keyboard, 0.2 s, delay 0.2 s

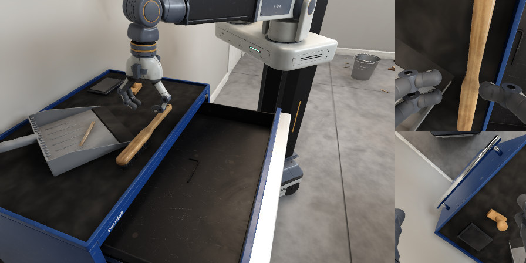R -153 183 1011, 0 100 0, 41 0 -91, 126, tips 0 -75 146, 12 74 147, -12 74 147. L -146 348 574, -10 99 -7, 94 7 -32, 38, tips 0 28 130, 12 -27 131, -12 -27 131. Camera 534, -1 59 80, 100 2 0

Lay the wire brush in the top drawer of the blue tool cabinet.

L> d3 f4 l1
